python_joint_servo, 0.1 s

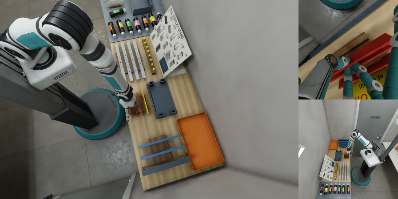R joints 54 53 117 -1 10 -33, 303 -334 62, 0 0 -100, 94 -35 0, 1, tips 0 -7 146, 107 -35 134, 6 7 147, -6 7 147, -107 -35 134. Torso joints 878. Base. Camera 234 -619 1026, 20 24 -95, 82 -58 3
arm.servo_j([0.940, 0.925, 2.046, -0.014, 0.172, -0.568])
arm.gripper.move(0.001)
arm.move_thumb(0.000, -0.007, 0.146)
arm.move_index(0.107, -0.035, 0.134)
arm.move_middle(0.006, 0.007, 0.147)
arm.move_ring(-0.006, 0.007, 0.147)
arm.move_little(-0.107, -0.035, 0.134)
torso.move(0.878)
base.move(0.000, 0.000, 0.000)

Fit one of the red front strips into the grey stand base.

arm.servo_j([0.940, 0.902, 2.057, -0.012, 0.185, -0.569])
arm.gripper.move(0.017)
arm.move_thumb(0.000, 0.018, 0.126)
arm.move_index(0.101, -0.033, 0.139)
arm.move_middle(-0.009, -0.013, 0.129)
arm.move_ring(0.009, -0.013, 0.129)
arm.move_little(-0.101, -0.033, 0.139)
